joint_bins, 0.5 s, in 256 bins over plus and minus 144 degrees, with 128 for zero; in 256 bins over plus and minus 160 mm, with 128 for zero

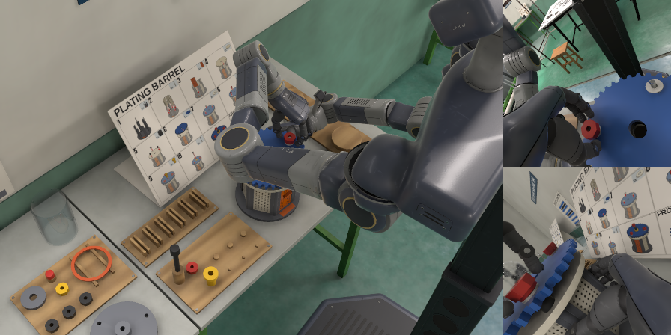R joints 33 23 -45 44 110 -74 -33, 456 -34 85, -39 91 -14, 92 39 0, 87, tips 15 -8 124, 21 94 126, 4 94 126, -13 94 122, -28 91 108. L joints -3 71 -80 50 103 -98 -109, 423 -53 179, 0 1 -100, 95 30 0, 34, tips 15 -22 125, 24 -71 125, 6 -72 126, -10 -41 64, -22 -40 57. Torso joints 718. Base. Camera -102 819 1331, 37 -50 -78, -79 -61 2

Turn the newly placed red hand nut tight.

128 128 128 128 128 128 128 191 128 128 128 128 128 128 128 128 128 128 128 128 128 128 128 147 121 125 154 115 154 177 92 128 128 128 128 128 128 128 128 128 128 128 129 129 128 129 128 128 128 128
